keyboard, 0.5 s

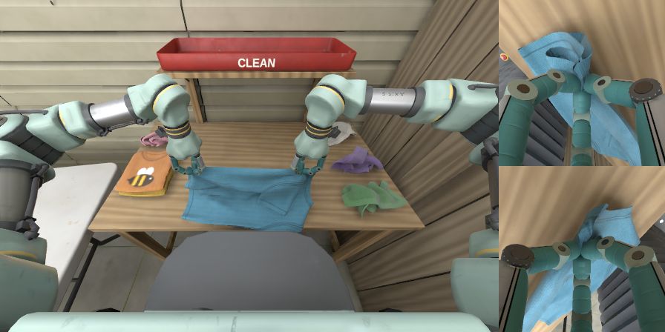R 170 408 345, 0 100 -1, 0 -1 -100, 1, tips 0 -9 143, 7 4 142, -7 4 142. L -178 407 345, -1 100 -1, 0 1 100, 2, tips 0 9 143, 8 -5 142, -7 -4 142. Base. Head 0 48. Camera 541, 0 75 67, 100 0 0

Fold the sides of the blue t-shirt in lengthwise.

R> f39 w48 z28 L> f39 w48 z26
